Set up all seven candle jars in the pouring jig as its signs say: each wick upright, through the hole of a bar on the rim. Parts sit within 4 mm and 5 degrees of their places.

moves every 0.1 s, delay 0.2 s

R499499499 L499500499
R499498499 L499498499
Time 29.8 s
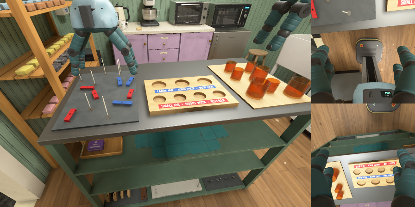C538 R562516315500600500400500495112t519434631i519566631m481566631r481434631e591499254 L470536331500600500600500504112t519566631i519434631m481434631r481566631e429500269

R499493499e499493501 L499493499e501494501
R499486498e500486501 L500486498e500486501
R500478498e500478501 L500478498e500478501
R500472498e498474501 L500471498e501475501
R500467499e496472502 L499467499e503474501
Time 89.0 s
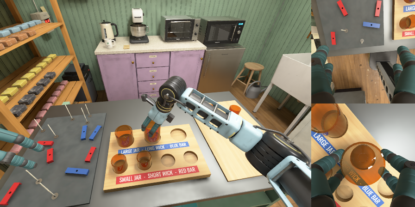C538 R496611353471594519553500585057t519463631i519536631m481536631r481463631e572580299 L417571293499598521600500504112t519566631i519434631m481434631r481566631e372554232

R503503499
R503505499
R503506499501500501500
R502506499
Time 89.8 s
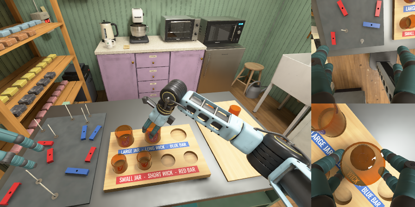C538 R497614353470593519553500585057t519463631i519536631m481536631r481463631e574582298 L417571293499598521600500504112t519566631i519434631m481434631r481566631e372554232

R501505499
R501505499i501472493m501472493r501528493
R501504499
R501503499
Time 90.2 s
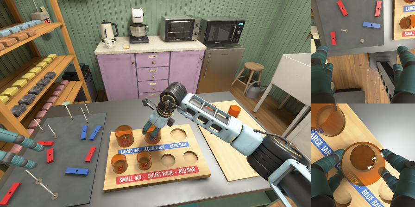C538 R497617353470593519553500585057t519463631i519536631m481536631r481463631e574583298 L417571293499598521600500504112t519566631i519434631m481434631r481566631e372554232

hold
hold
hold
R501499499
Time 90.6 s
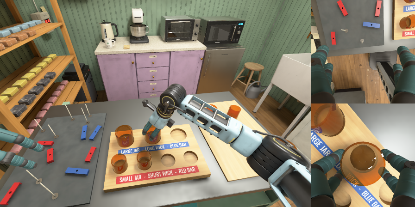C538 R497618353470593520553499585057t519463631i519536631m481536631r481463631e574583298 L417571293499598521600500504112t519566631i519434631m481434631r481566631e372554233

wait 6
Ri501472493m501472493r501528494
Rt499512499i501480497m501480497r501520497
Rt500503500i500494500m500494500r500506500
Rt500499500i500501500m500501500r500499500
Rt500497500i500503500m500503500r500497500
Rt500495500i500505500m500506500r500495500
Rt500491500i500509500m500510500r500491500
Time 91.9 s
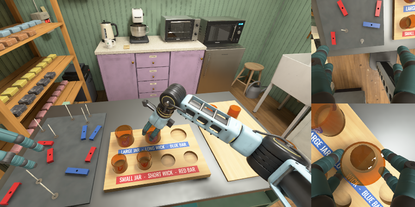C538 R497617353470593519553500585062t519461631i519538631m481538631r481461631e574583298 L417571293499598521600500504112t519566631i519434631m481434631r481566631e372554232

Rt500493500m500508500r500493500
Rt499497500i500504500m500504500r500496500
R501497499r500499500
R501490499
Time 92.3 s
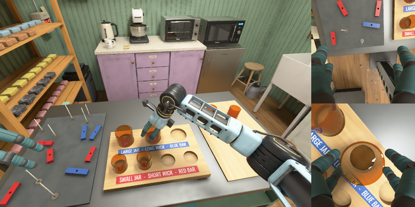C538 R497617353470593519553500585077t519453631i519546631m481546631r481454631e574583298 L417571293499598521600500504112t519566631i519434631m481434631r481566631e372554232

R502480499t500501500
R503466500
R508457503500503500500
R522459510500509500500
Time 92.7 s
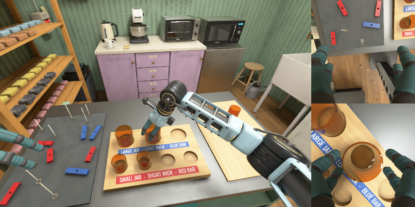C538 R497610353470593519553500585076t518454631i519546631m481546631r481454631e574580299 L417571293499598521600500504112t519566631i519434631m481434631r481566631e372554232

R537469517500516500500
R548484523500520500500
R553496526500522500500
R555504526500522500500
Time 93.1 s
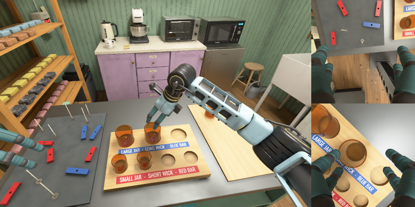C538 R509600360474593525568500573076t518454631i519546631m481546631r481454631e578575300 L417571293499598521600500504112t519566631i519434631m481434631r481566631e372554232

R555508526500523500500
R554510526501523500500e517503492
R554510526501522500500e513504493
R555510527501522500500
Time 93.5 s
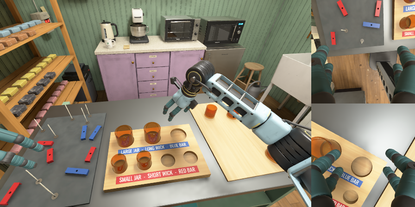C538 R528603370481593531585500552076t518454631i519546631m481546631r481454631e585575297 L417571293499598521600500504112t519566631i519434631m481434631r481566631e372554232

R554510527501522500500
R554510527501522499500
R554510526501523499500
R554509526501522499500
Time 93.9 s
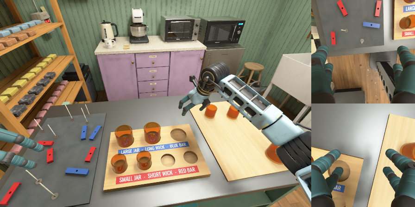C538 R545606378488593534595500531076t518454631i519546631m481546631r481454631e588575295 L417571293499598521600500504112t519566631i519434631m481434631r481566631e372554232

R553509526501522500500
R548508524501520500500
R542507521501518499500
R533506516501514499500
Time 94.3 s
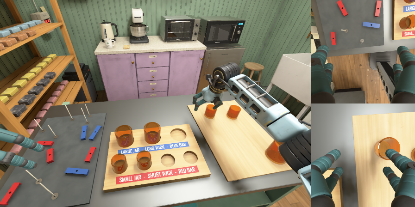C538 R563610388498593536600501505076t518454631i519546631m481546631r481454631e588573296 L417571293499598521600500504112t519566631i519434631m481434631r481566631e372554232

R524504511501510499500
R514502506501506499500
hold
hold
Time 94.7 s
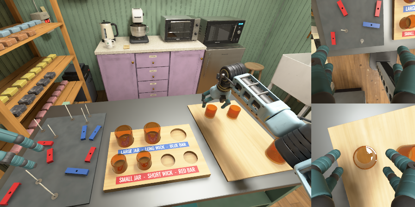C538 R573612393504593537600500491076t518454631i519546631m481546631r481454631e586571298 L417571293499598521600500504112t519566631i519434631m481434631r481566631e372554232

hold
Rt500502500i500499500m500499500r500501500
R500499499t500506500i500495500m500490500r500510500
hold
Rt500506500i500495500m500495500r500505500
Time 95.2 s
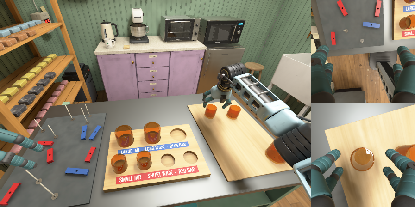C538 R573612393504593537600499491073t518456631i519545631m481544631r481456631e586571298 L417571293499598521600500504112t519566631i519434631m481434631r481566631e372554232

Rt500505500i500495500m500497500r500504500
Rt500504500i500495500m500498500
Rt500503500i500495500m500495500r500505500
Rt500511499i500483498m500482497r500517497
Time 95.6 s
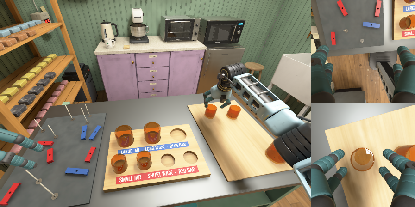C538 R573611393504593537600499491061t518462631i519540631m481538631r481462631e586570298 L417571293499598521600500504112t519566631i519434631m481434631r481566631e372554232

Rt500501500i500498500m500500499r500501500
R500504499t500498500i500502500m500504500r500496500
R500511500
R500519500
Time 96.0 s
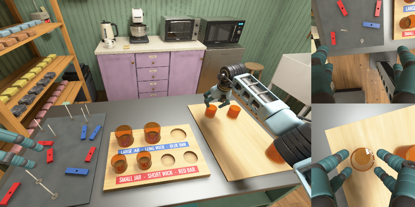C538 R573611393504593537600499491047t518468631i519531631m481530630r481470631e585571298 L417571293499598521600500504112t519566631i519434631m481434631r481566631e372554232

R500524499
R501524499
R501521498
R501514498
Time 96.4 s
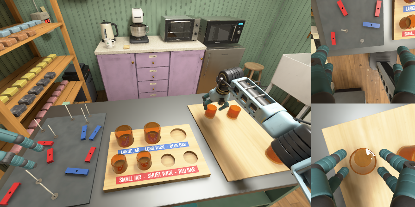C538 R573618393504593537600499491055t518464631i519536631m481536631r481464631e585573297 L417571293499598521600500504112t519566631i519434631m481434631r481566631e372554232

hold
hold
hold
hold
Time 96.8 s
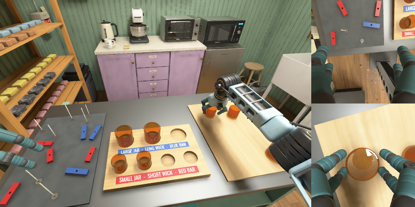C538 R573623393504593537600499491055t518464631i519536631m481536631r481464631e584575297 L417571293499598521600500504112t519566631i519434631m481434631r481566631e372554232

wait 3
R501499499
hold
hold
Rt500501500i500499500m500499500r500501500
Rt500507500i500493500m500493500r500507500
Rt500508499i500487498m500487498r500513498
Rt500505500i500495500m500495500r500505500
Rt500504500i500496500m500495500r500505500
Rt500507499i500489498m500489498r500512498
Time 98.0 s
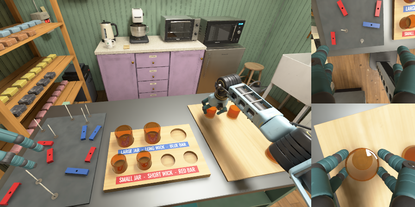C538 R573623393504593537600499491042t518470630i519529630m481529630r481471630e584574297 L417571293499598521600500504112t519566631i519434631m481434631r481566631e372554232

Rt500518495i500472491m500472491r500528491
Rt500527490i500459481m500459481r500541481
Rt500527490i500460480m500460480r500541480
R498495495t500524491i500462481m500462481r500539481
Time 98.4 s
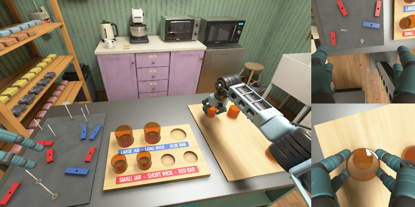C538 R573623393504593537600499491037t519473630i519527631m481527631r481473631e584574297 L417571293499598521600500504112t519566631i519434631m481434631r481566631e372554232

R494489489500501501500t499522492i500465484m500465484r500536484
R487484476500503501500t499520494i500467486m500467486r500533486
R479483462500505500500t499519494i500469487m500469487r500532487
R472485450499507500500t499518494i500470487m500470487r500531487e525514480
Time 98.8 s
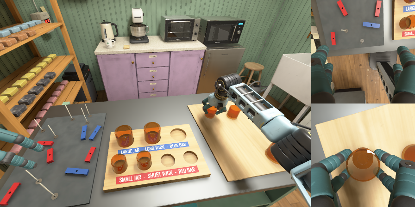C538 R572621391504593537599500490036t519474630i519526631m481526631r481473631e588575295 L417571293499598521600500504112t519566631i519434631m481434631r481566631e372554232

R467489443498508500500i500471488m500471488r500530488
R465491440498508501500
R464493439498508501500
R463493438498508501500
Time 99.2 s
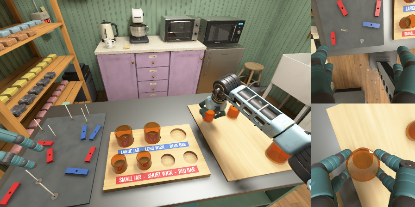C538 R562616375507593536598499482036t519474630i519526631m481526631r481473631e596580289 L417571293499598521600500504112t519566631i519434631m481434631r481566631e372554232

R463493438498509500500
R464493438498509500500
R464494439498508501500e499499501
R466496442498508501500e499491505
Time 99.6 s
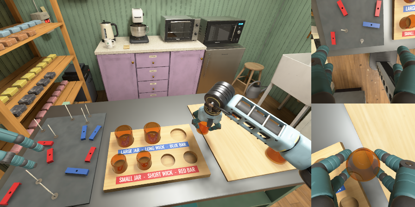C538 R550614354510593535596500472036t519474630i519526631m481526631r481473631e599582285 L417571293499598521600500504112t519566631i519434631m481434631r481566631e372554232

R469499447497507501500e499486508
R476504457498506500500e497486509
R483510469498504500500e497490507
R490511481e499493504
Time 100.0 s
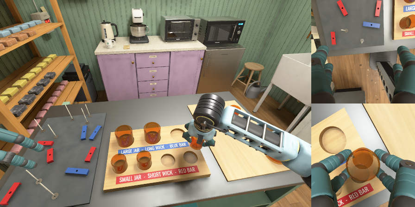C538 R538613335513594533593500464036t519474630i519526631m481526631r481473631e599579287 L417571293499598521600500504112t519566631i519434631m481434631r481566631e372554233

hold
R499502496
hold
Rt499517495
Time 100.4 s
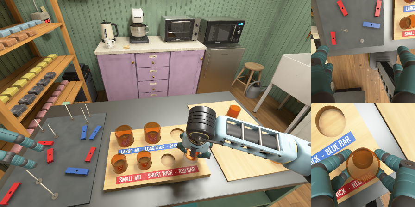C538 R535616329514594531592499461036t519474630i519526631m481526631r481473631e599577288 L417571293499598521600500504112t519566631i519434631m481434631r481566631e372554232

hold
R501501499
R500503499499500501500
R500505499
R500505500
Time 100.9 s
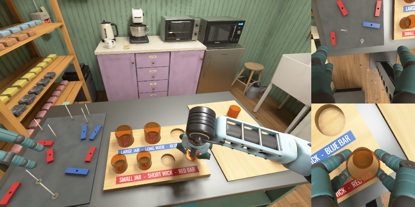C538 R535617329513594530592500461036t519474630i519526631m481526631r481473631e599577288 L417571293499598521600500504112t519566631i519434631m481434631r481566631e372554232

R500506500
R500506499
R500506499
R500506499
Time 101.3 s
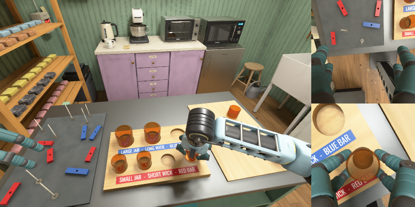C538 R534619329513594530592500461036t519474630i519526631m481526631r481473631e599578288 L417571293499598521600500504112t519566631i519434631m481434631r481566631e372554232

R501507499
R501507498
R501506499
R501505499
